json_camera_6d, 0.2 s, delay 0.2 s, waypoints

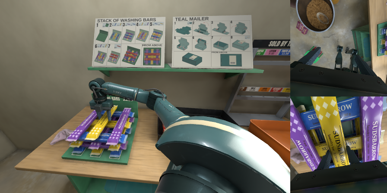R -239 129 575, -1 90 44, 100 5 -8, 47. L -454 154 17, 0 90 44, 57 -36 74, 110. Base. Head -55 26. Camera 507, 0 -90 -44
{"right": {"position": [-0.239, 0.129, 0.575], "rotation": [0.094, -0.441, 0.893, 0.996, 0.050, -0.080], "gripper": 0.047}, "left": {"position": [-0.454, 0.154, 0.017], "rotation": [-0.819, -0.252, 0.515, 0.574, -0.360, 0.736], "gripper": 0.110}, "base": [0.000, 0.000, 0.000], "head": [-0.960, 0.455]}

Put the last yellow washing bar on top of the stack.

{"right": {"position": [-0.239, 0.148, 0.582], "rotation": [0.098, -0.440, 0.893, 0.995, 0.057, -0.081], "gripper": 0.059}, "left": {"position": [-0.453, 0.154, 0.016], "rotation": [-0.819, -0.252, 0.515, 0.574, -0.360, 0.736], "gripper": 0.110}, "base": [0.000, 0.000, 0.000], "head": [-0.959, 0.455]}
